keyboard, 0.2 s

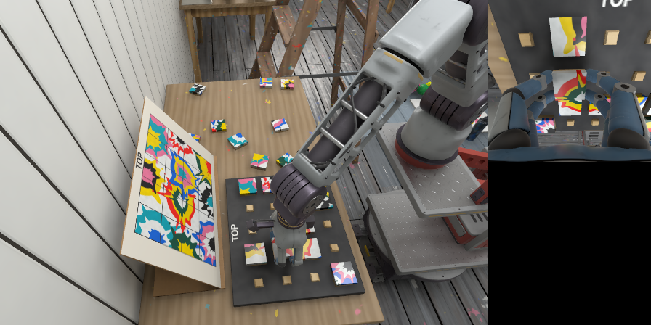R 90 689 288, -1 100 0, -10 0 100, 45, tips 18 -31 146, 18 30 146, -18 30 146, -18 -31 146. Camera 746, -1 78 63, 100 1 0

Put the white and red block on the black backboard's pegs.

> f11 x15
